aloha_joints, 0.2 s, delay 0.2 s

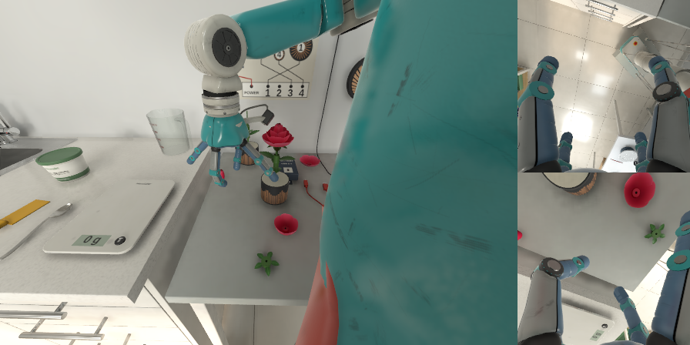R joints 54 75 -72 130 73 -76 -33, 325 -303 1017, 0 0 -100, -19 98 0, 46, tips 0 -32 124, 97 0 108, 0 28 124, -96 0 109. L joints 99 60 -57 97 -67 112 -24, 412 214 1366, 0 0 -100, 0 -100 0, 126, tips 0 73 123, 73 0 123, 0 -73 123, -73 0 123. Torso joints 611. Base. Head -59 34. Camera 121 -76 1224, 42 -71 -57, -86 -51 0
[1.729, 1.040, -0.987, 1.699, -1.169, 1.960, -0.413, 1.00, 0.000, 0.073, 0.123, 0.073, 0.000, 0.123, 0.000, -0.073, 0.123, -0.073, 0.000, 0.123, 0.939, 1.307, -1.258, 2.266, 1.283, -1.322, -0.572, 0.37, 0.000, -0.032, 0.124, 0.097, 0.000, 0.108, 0.000, 0.028, 0.124, -0.096, 0.000, 0.109, 0.611, 0.000, 0.000, 0.000, -1.038, 0.600]

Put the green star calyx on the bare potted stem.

[1.729, 1.040, -0.986, 1.700, -1.169, 1.960, -0.413, 1.00, 0.000, 0.073, 0.123, 0.073, 0.000, 0.123, 0.000, -0.073, 0.123, -0.073, 0.000, 0.123, 0.802, 1.158, -1.383, 2.410, 0.968, -1.357, -0.400, 0.27, 0.000, -0.025, 0.122, 0.095, 0.000, 0.110, 0.000, 0.020, 0.121, -0.095, 0.000, 0.110, 0.611, 0.000, 0.000, 0.000, -1.037, 0.600]
